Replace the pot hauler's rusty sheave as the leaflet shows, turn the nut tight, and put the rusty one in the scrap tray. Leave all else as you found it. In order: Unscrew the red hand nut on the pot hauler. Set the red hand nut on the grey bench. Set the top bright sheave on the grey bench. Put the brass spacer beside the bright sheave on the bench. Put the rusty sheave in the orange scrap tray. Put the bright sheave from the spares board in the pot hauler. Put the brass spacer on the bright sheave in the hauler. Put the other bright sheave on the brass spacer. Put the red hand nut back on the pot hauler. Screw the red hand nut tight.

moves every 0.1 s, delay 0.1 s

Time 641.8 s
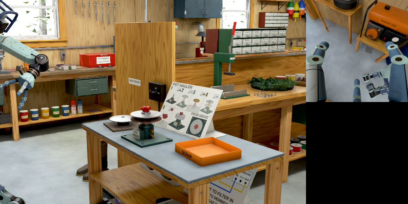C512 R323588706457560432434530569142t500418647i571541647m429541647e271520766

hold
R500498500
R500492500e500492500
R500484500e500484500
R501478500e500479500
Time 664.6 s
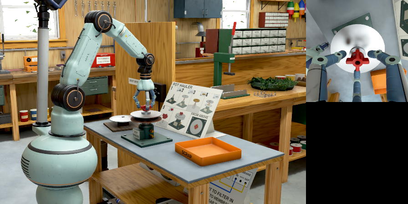C512 R489609741500600500595500470056t500464647i531518646m469518647e436498692

Rt500511500i490494500m499500499
Rt500501499i498499499m505497498
Rt500503497i495498497m512493495
Rt500504496i494498496m517490494
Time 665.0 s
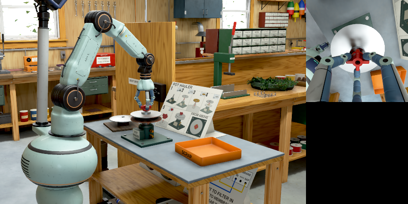C512 R489609741500600500595500470040t500475647i522512647m470518647e436498692

R500500500500498500500t500505497
R500500501500487500500t500506498i492498497m517490494
R500499501500474500500t500508498i491496496
R500499501500462500500t500508497i490496496m518490493
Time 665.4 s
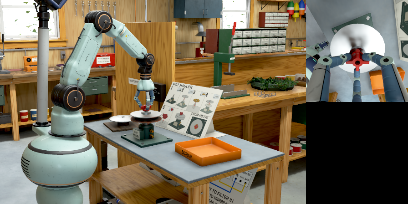C512 R489609741500600500597500478038t500475645i520511644m471516646e436498692

R500499501500453500500
R499499501500449500500
R499499501501449500500
R499499501501448500500
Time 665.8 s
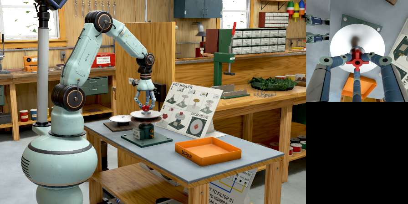C512 R489609741500600500591500541035t500477645i519509644m471517647e436498692

R499499500500448500500
R499499500500449500500
R498499500500449501500
R498499500500448500500
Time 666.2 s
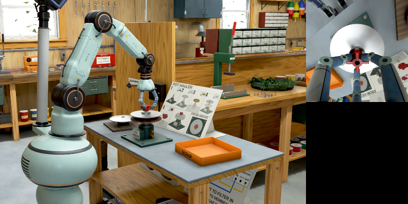C512 R489609741501600500538499593035t500477644i518508644m471516647e436498692

R498500500500448500500
R498499500499448500500
R499499499499449500500t500505498i492500497
R499500499500452500500m519490493
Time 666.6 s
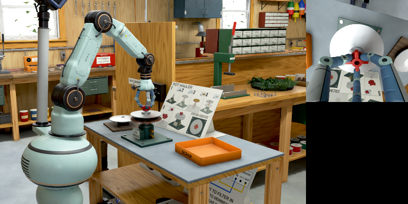C512 R489609742501600500463500593034t500478644i518507643m471516647e436498692

R499499499500460501500
R499494499500476500500
R499490499500491500500i492501497
R499489499i491501497m519489493
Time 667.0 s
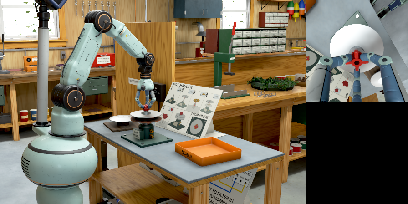C512 R489608742500600500419500558034t500478644i518507643m471517647e436498692

R500491500i491502497
R501494500
hold
hold
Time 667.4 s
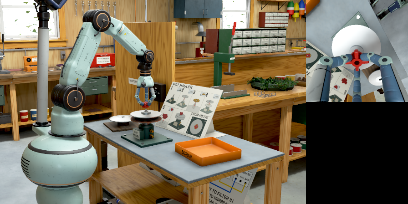C512 R489605741500600500418500557034t500478644i519507643m471517647e435497690

Ri490502497
R499500501500501500500i490503497
R497500502500506500500
R493500503500511500500
R485499506500515500500
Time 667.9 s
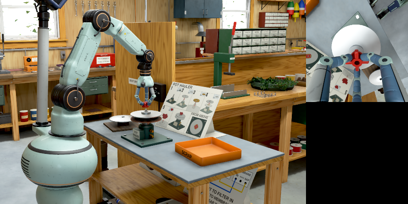C512 R488605742500600500420500560034t500478644i518507643m471517647e434497691

R478500510500516500500
R472501513500516500500
R468501515500517500500
R466501516500517500500
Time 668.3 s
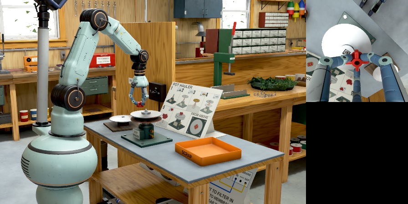C512 R479605746501600500436500577034t500478644i518508643m471517647e431496691

R465502516500518501500
R466505515500518501500t500504499i490504497
R467508515500518501500
R469513514500518500500
